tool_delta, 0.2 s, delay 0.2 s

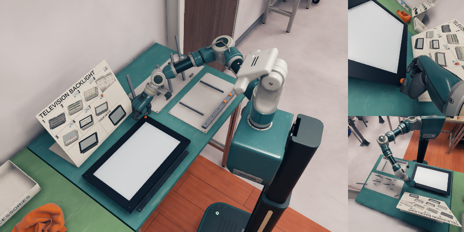R -164 1159 975, -7 100 -5, -78 -8 -62, 9, tips 17 31 103, 17 66 108, 6 43 74, -10 40 66, -21 39 59. Base. Camera 1205, -1 76 65, 100 1 0

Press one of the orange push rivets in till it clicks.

R500503481500501500503t500497505i500500500m500500500r500500500l500500500 B500500502
